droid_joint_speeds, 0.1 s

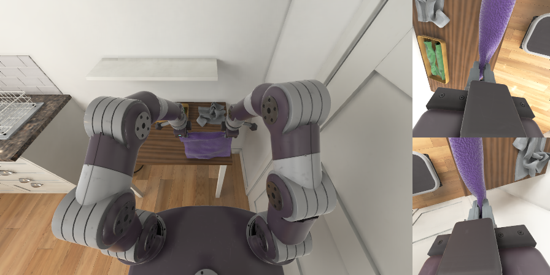R joints -11 20 12 108 -1 20 -79, 493 -105 263, 32 6 -95, 95 0 32, 10. L joints -11 5 42 87 0 27 -80, 495 107 262, 31 -6 -95, -95 0 -31, 13. Torso joints 817. Base. Head 0 52. Camera 18 0 846, 61 0 -79, 0 -100 0

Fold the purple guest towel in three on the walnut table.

[0.03, 0.19, 0.11, -0.11, 0.03, -0.44, -0.06, 0.91, -0.01, 0.24, 0.08, -0.16, -0.19, -0.30, 0.19, 0.90, 0.000, 0.000, 0.000, 0.00, 0.00, 0.00]
